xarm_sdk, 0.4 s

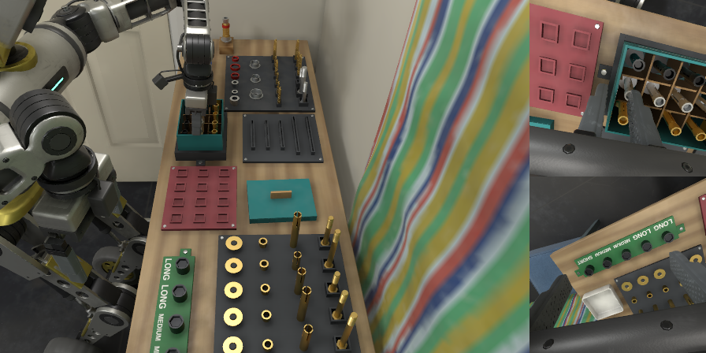R 341 -306 270, 0 0 -100, 0 100 0, 110. L 341 159 99, -8 -5 -100, -21 98 -4, 24. Base. Camera 619 -617 777, -9 68 -72, 99 17 4
right.set_servo_cartesian([341.5, -306.4, 270.4, -180.0, 0.0, 180.0])
right.set_gripper_position(850)
left.set_servo_cartesian([341.2, 159.4, 99.1, -178.0, -5.0, -167.9])
left.set_gripper_position(183)
base.move(0.0, 0.0, 0.0)

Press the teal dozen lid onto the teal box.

right.set_servo_cartesian([341.6, -306.5, 270.3, -180.0, 0.0, 180.0])
left.set_servo_cartesian([423.5, 119.2, 102.7, -178.8, -3.1, -167.0])
left.set_gripper_position(237)
base.move(-0.1, 0.0, 0.0)
